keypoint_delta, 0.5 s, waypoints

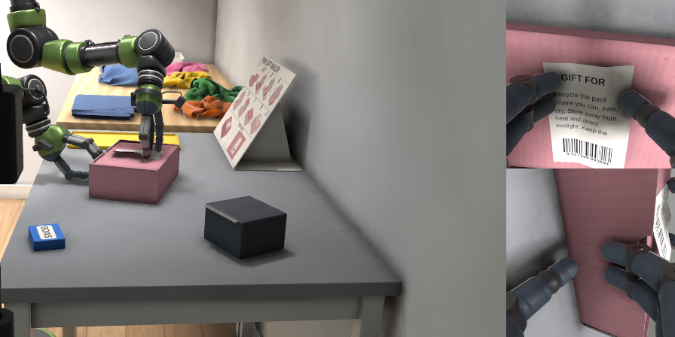R -346 465 1519, 88 46 -9, 46 -89 -4, 21, tips 0 -20 146, 12 18 147, -12 18 147. L -214 408 1520, 5 100 2, -9 2 -100, 51, tips 0 34 145, 12 -32 147, -12 -37 147. Base. Camera 1284, 2 28 96, 100 -7 0

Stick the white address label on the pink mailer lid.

R501500499501497500497505500t500500500i500500500m500500500 L499508498502501524498501480t500487498i500509499m500511499 B500500500
